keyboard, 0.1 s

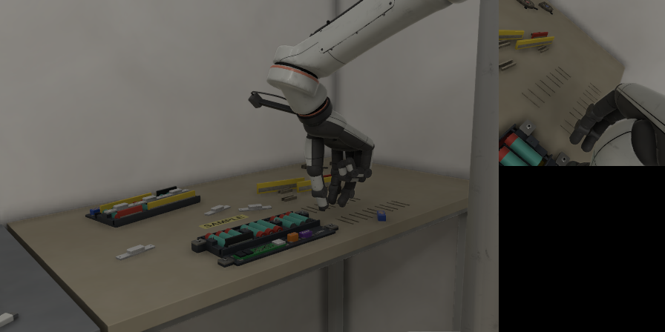R 156 281 976, -1 100 0, 72 1 70, 24, tips 22 44 177, 34 89 178, 9 90 178, -14 57 94, -30 55 85. Base. Camera 1149, -1 21 98, 100 3 0

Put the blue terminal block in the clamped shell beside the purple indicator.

> d9 w5 e4
